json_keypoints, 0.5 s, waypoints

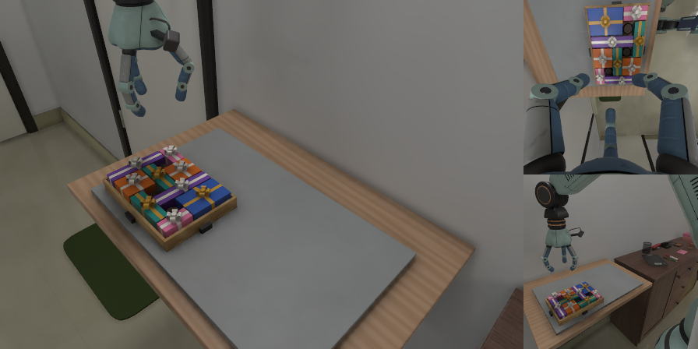R 412 274 216, 1 -3 -100, -92 40 -2, 70, tips 0 -43 147, 37 22 146, -37 21 147. Base. Camera 222 -292 528, 46 61 -64, 81 -58 2
{"arm": {"points": [411.3, 277.4, 336.1, 453.2, 256.1, 216.9, 370.7, 291.8, 215.4], "thumb": [0.0, -42.9, 146.7], "index": [37.2, 21.5, 146.5], "middle": [-37.3, 21.2, 146.6]}, "base": [0.0, 0.0, 0.000]}

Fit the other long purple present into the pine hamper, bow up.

{"arm": {"points": [414.9, 272.5, 340.0, 457.2, 250.7, 221.0, 374.1, 286.7, 219.3], "thumb": [0.0, -43.9, 146.2], "index": [37.3, 21.5, 146.4], "middle": [-37.0, 21.4, 146.0]}, "base": [-0.2, 0.0, 0.000]}
